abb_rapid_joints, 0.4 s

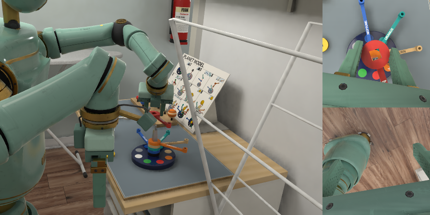R joints 139 88 -109 134 149 -128 93, 338 -367 245, 0 0 -100, 0 -100 0, 110. L joints 113 13 -106 92 140 -133 26, 506 122 188, 5 50 -87, 99 -13 -2, 42. Torso joints 252. Base. Camera 353 -890 601, 16 92 -36, 99 -15 7
T_ROB_R: MoveAbsJ [138.8,88.3,-109.0,134.3,149.4,-128.1,93.0], vmax, fine, tool0;
T_ROB_R: g_MoveTo 110.0;
T_ROB_L: MoveAbsJ [113.5,13.1,-105.7,91.5,140.2,-133.0,26.4], vmax, fine, tool0;
T_ROB_L: g_MoveTo 41.9;
Set_torso [252.4];
Set_base [0.0,0.0,0.0];

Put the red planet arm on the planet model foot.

T_ROB_R: MoveAbsJ [138.7,88.4,-109.1,134.3,149.2,-127.9,92.8], vmax, fine, tool0;
T_ROB_L: MoveAbsJ [108.9,11.7,-103.0,90.9,134.2,-133.9,23.1], vmax, fine, tool0;
T_ROB_L: g_MoveTo 32.0;
Set_base [0.1,-0.1,0.0];
